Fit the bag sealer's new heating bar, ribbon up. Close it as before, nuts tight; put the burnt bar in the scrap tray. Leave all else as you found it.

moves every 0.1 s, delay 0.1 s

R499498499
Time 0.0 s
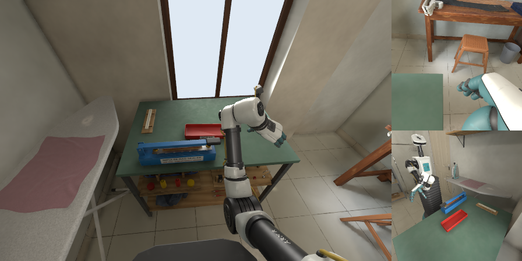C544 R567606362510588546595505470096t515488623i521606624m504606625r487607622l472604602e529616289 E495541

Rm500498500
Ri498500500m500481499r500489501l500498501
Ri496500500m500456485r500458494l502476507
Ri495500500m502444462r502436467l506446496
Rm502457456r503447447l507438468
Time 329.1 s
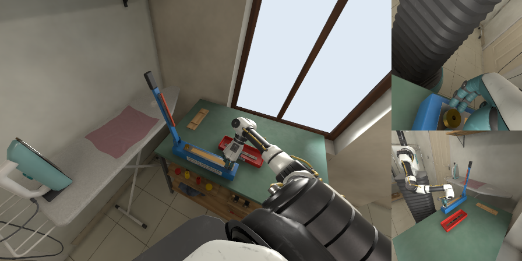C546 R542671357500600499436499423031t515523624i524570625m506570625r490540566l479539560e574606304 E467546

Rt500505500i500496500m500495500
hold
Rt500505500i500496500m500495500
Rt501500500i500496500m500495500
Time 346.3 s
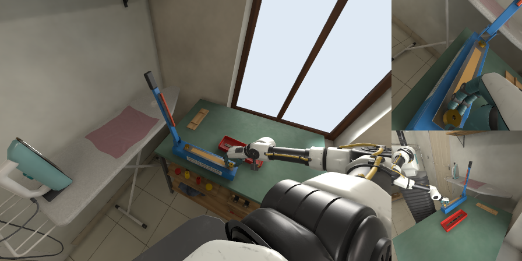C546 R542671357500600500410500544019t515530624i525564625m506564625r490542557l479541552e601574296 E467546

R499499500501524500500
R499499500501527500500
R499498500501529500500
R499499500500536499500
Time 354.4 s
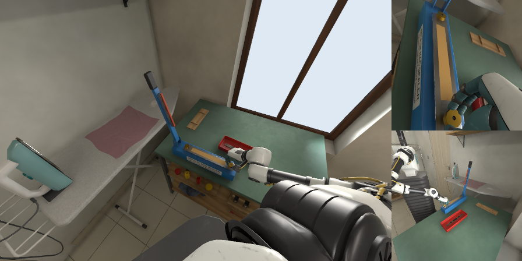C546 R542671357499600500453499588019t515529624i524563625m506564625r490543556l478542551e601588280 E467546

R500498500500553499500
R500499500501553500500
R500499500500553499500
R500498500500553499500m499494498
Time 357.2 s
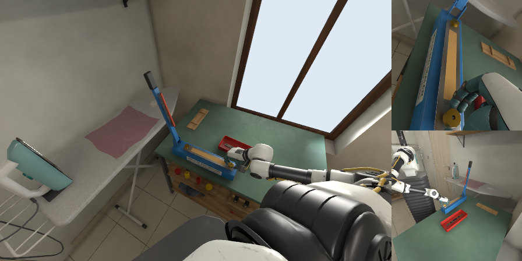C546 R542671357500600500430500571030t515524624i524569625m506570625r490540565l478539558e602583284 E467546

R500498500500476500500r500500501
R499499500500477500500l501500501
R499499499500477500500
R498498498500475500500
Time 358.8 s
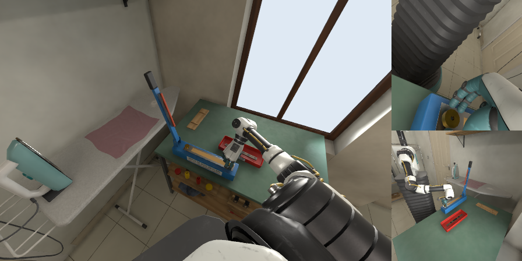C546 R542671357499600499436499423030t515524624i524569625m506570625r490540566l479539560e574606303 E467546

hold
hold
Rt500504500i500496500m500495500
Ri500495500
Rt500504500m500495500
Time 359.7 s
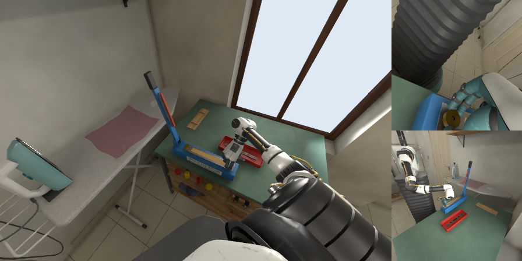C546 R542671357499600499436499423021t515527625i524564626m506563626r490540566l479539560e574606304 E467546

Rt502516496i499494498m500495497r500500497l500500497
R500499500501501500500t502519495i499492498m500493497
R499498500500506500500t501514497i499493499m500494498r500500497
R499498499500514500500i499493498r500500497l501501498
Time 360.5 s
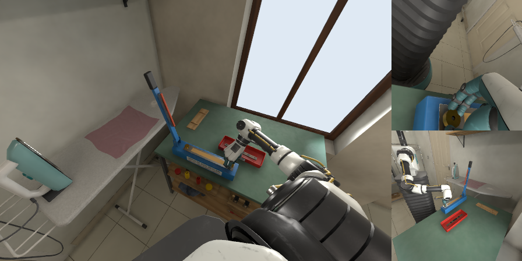C546 R542671357500600500417500445019t514529624i524563625m506563625r490540561l479540555e582601301 E467546

R499498499500538500500t504519494i498491497m499491496r500501497l500500498
R499498499501533500500l500500498
R499499499501526501500t504518494i498490497l500501498
R499498500500522500500
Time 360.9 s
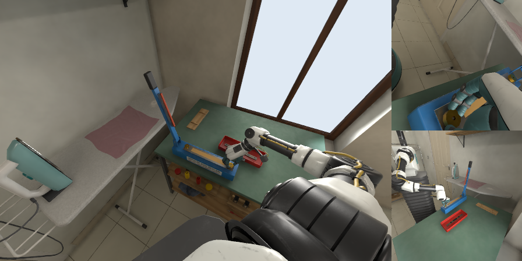C546 R542671357500600500400500491019t514529624i524564625m506563625r490541558l479540553e594587297 E467546

R500499500500524500500r499501499
R500499500500529499500
R500499499501530499500
R499499499501527500500
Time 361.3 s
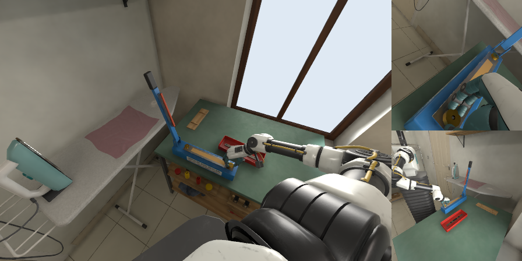C546 R542671357500600499403500524018t515530624i524564626m506563625r490542557l478541551e599577297 E467546

R499499499501524500500
R499499499500523500500
R499498499500524500500
R499498500500526500500
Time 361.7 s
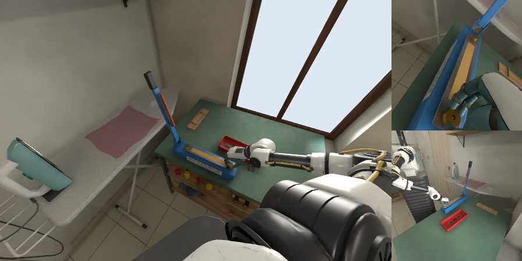C546 R542671357500600500416500555019t515530624i524564626m506563625r490542556l478541551e602576292 E467546

R499498500500528500500
R499498500500530500500
R499498500501533500500
R499499500501536499500
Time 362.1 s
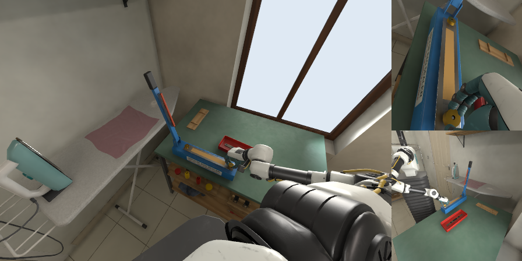C546 R542671357499600500440500580019t515530624i524564626m506563625r490542556l478541551e601585282 E467546

R499498500500537499500
R499498500500537500500
R499499500500537500500
R499499500500534499500
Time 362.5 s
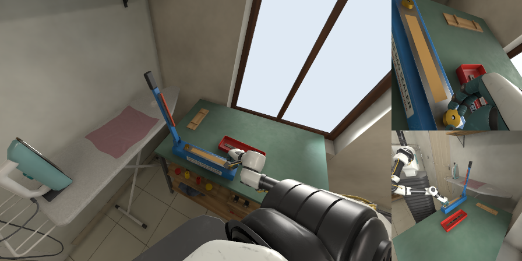C546 R542671357499600500483500599018t513530624i524564625m506563625r490542556l478541551e594601271 E467546

R499498500500526499500
R499498500500518499500
R500498500500514500500t509518495m500490496r500501499
R500498500500512500500
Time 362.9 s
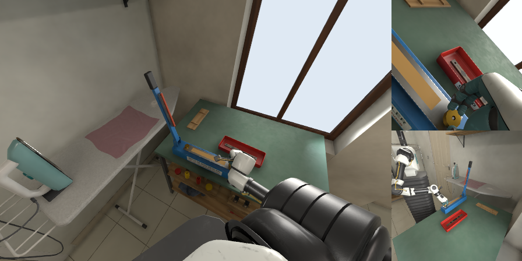C546 R542671357500600501519499598018t511530623i524563625m506564625r490542556l478541551e583613265 E467546

R500498500500512500500
R499499499500496500500t511519494
hold
hold
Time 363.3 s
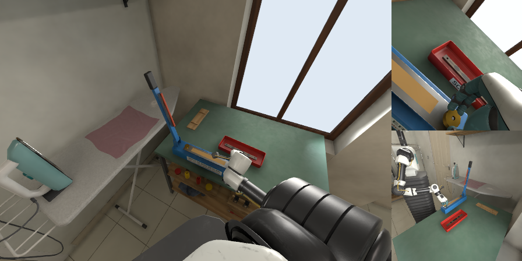C546 R542671357499600501530499595019t511529624i524562625m506564625r490543556l478541551e579616265 E467546

hold
hold
Rt505509498i499495499m500495499
R498498500t500499500i500499500m500499500
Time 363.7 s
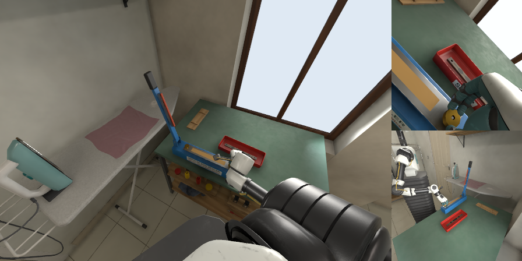C546 R542671357499600501523499597019t513529624i524563625m506563625r490543556l478541551e581614265 E467546

Rt500498500i500502500m500502500
Rt500496500i500504500m500504500
Rt501492500i500510499m500509499r500499502l500499502
Rt502492500i499510499m500509499r500497503l501497503
Rt502495501i499506500m500506500r500498506l500498505
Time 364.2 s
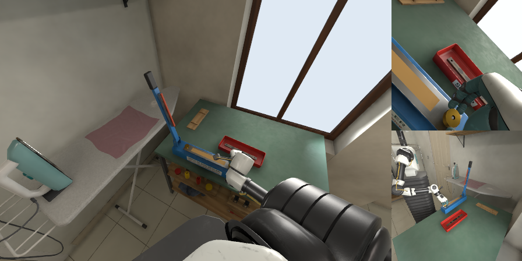C546 R542671357499600501524499597028t512525624i524568626m507568625r490542556l478541551e581615265 E467546

Rt502499500r500499504l500499503
Rl500500502
Ri500499500m500499500r500500502l501500502
R499495500r500500502
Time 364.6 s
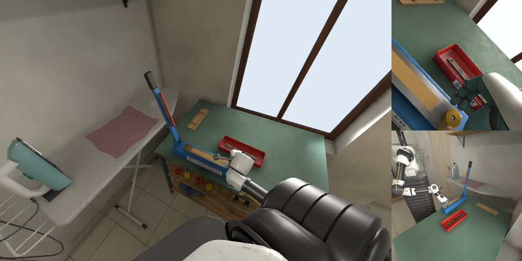C546 R542671357499600501524499597038t515520624i523574626m507574625r490540562l478539556e581615265 E467546

R499488500r500500502
R496479501502499499500r500500502l500500502
R492469502505497499500r500500502
R483462505510493499500r500500502l500500502
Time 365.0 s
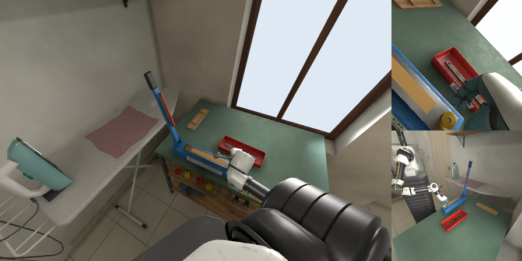C546 R541666357499600502523498597038t515521624i523573625m507573625r490540564l479539558e584613266 E467546

R474458508514490499500
R465459512517488499500r500500501
R460461515517487499500
R457466517514486499500
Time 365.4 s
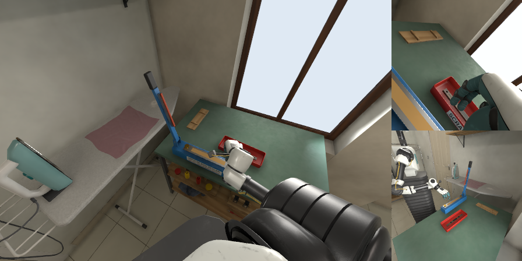C546 R532651361499598521510479597037t515521624i523573625m507573625r490540566l478539560e583613266 E467546

R455470520510486499500
R457478521506488499500
R461488522504490500500
R471500519502493500500
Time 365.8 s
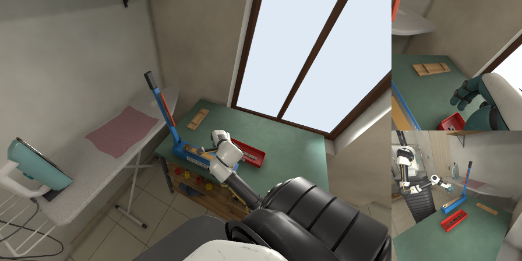C546 R516641369496595532494468594037t515521624i523573625m507573625r490540566l478539560e566624267 E467546

R482508514501495500500
R491510508
hold
hold
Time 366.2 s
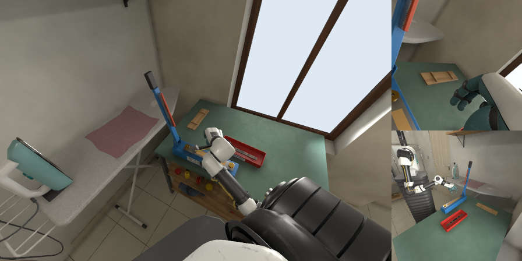C546 R510644374494594533488466593037t515521624i523573625m507573625r490540566l478539560e556628269 E467546

hold
B499501499
B495506492
R499499499 B487515480
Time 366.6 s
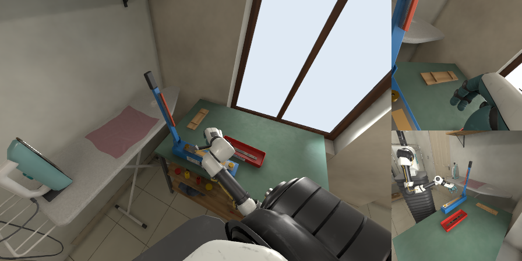C546 R510644374494594533488466593037t515521624i523573625m507573625r490540566l478539560e555628269 E467546

B479525467
B473533458
B471535455
B474532460
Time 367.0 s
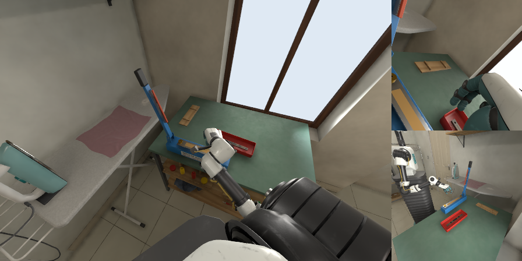C546 R509644372494594533488466593037t515521624i523573625m507573625r490540566l478539560e554629270 E467546

B480524469
B489513482
hold
hold
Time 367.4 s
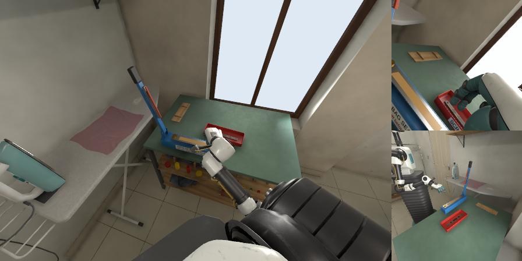C546 R510643376494594534488466593037t515521624i523573625m507573625r490540566l478539560e557628273 E467546

hold
hold
R498496494501500499500
hold
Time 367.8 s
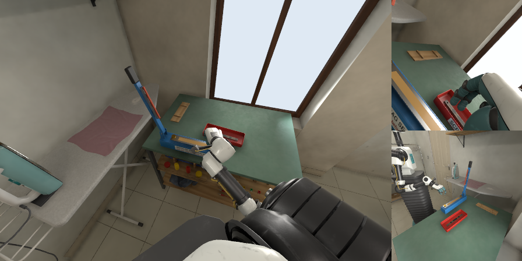C546 R510644373494594533488466593037t515521624i523573625m507573625r490540566l478539560e556628268 E467546

hold
hold
hold
hold
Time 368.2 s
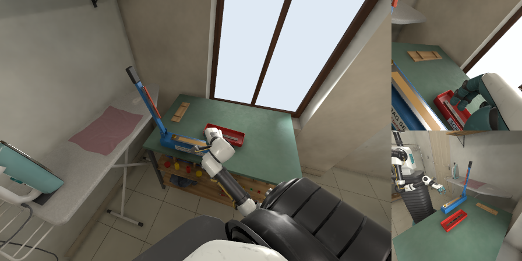C546 R510644374494594534488466593037t515521624i523573625m507573625r490540566l478539560e555629269 E467546

hold
Rt500498501i500502501m500499500
Rt500491502i498511502m499489494
Rt500480502i495522501m498476477
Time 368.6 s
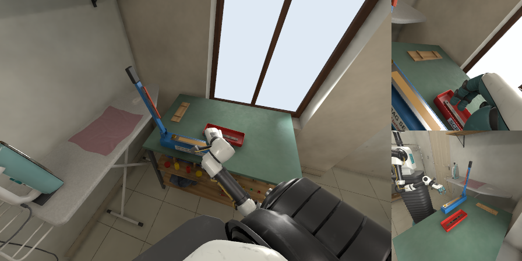C546 R510644374494594534488466593039t515519624i523575626m507573625r490540566l478539560e555629269 E467546

Rt500473499i493527498m499472458
Rt501476497i494521496m502481460
Ri496511497
Rm500500489
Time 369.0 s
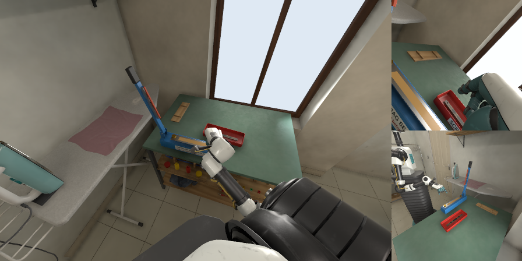C546 R510644374494594534488466593066t515492624i516603625m506543582r490540566l478539560e555629269 E467546

Rm500500495
Rm500501497
Rt500502500i500499500
R499494499500500501500t500516501i500488501
R498487497500500502500i500489501
